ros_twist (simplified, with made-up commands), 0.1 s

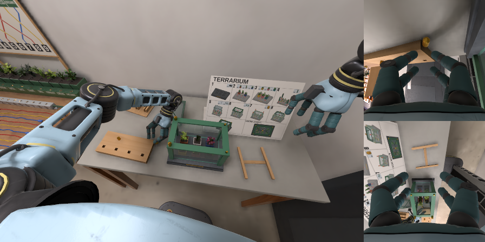R 441 -260 321, 0 0 -100, -99 -11 0, 60, tips 19 -38 131, 19 38 131, -19 38 131, -19 -38 131. L 406 235 56, -65 28 -71, -39 -92 0, 25, tips 19 20 131, 19 -20 131, -19 -20 131, -19 20 131. Base. Head 15 53. Camera 126 18 635, 58 15 -80, 26 -97 0

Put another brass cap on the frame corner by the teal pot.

right_twist: {linear: {x: 0.000, y: 0.000, z: 0.000}, angular: {x: 0.00, y: 0.00, z: 0.00}}
right_gripper: {position: 0.060}
right_thumb: {thumb_x: 0.000, thumb_y: 0.000, thumb_z: 0.000}
right_index: {index_x: 0.000, index_y: 0.000, index_z: 0.000}
right_middle: {middle_x: 0.000, middle_y: 0.000, middle_z: 0.000}
right_ring: {ring_x: 0.000, ring_y: 0.000, ring_z: 0.000}
left_twist: {linear: {x: -0.004, y: -0.007, z: -0.071}, angular: {x: 0.00, y: 0.00, z: 0.00}}
left_gripper: {position: 0.025}
left_thumb: {thumb_x: 0.000, thumb_y: 0.000, thumb_z: 0.000}
left_index: {index_x: 0.000, index_y: 0.000, index_z: 0.000}
left_middle: {middle_x: 0.000, middle_y: 0.000, middle_z: 0.000}
left_ring: {ring_x: 0.000, ring_y: 0.000, ring_z: 0.000}
cmd_vel: {linear: {x: 0.000, y: 0.000}, angular: {z: 0.00}}
head: {pan: 0.00, tilt: 0.00}
